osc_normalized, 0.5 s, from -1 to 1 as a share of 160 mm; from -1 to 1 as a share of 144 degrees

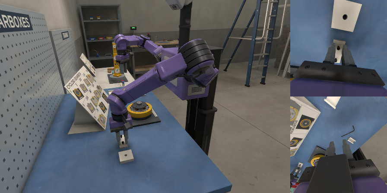R 380 -260 202, 0 0 -100, -70 -71 0, 26. L 485 286 27, 0 0 -100, 100 1 0, 22. Base. Camera 531 894 514, -23 -88 -41, -96 27 -3

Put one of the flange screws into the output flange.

[0.000, 0.000, 0.000, 0.000, 0.000, 0.000, 0.45, 0.000, -0.014, 0.168, 0.000, 0.000, 0.000, 1.00, 0.000, 0.000, 0.000]
